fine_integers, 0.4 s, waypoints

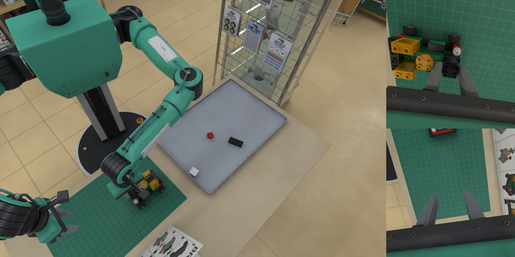R 643 -263 213, -3 26 -97, 99 14 1, 46. L 613 -73 92, 0 0 -100, 14 -99 0, 30. Base. Camera 977 -63 963, -45 32 -84, 56 83 1
64300,-26259,21349,-19208,-22248,-2630,4577,61343,-7298,9233,31315,2267,11,3010,0,0,0

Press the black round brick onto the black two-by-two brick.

64329,-26194,21340,-19213,-22254,-2617,4577,61383,-7243,9114,31322,2286,22,4410,-1,28,2
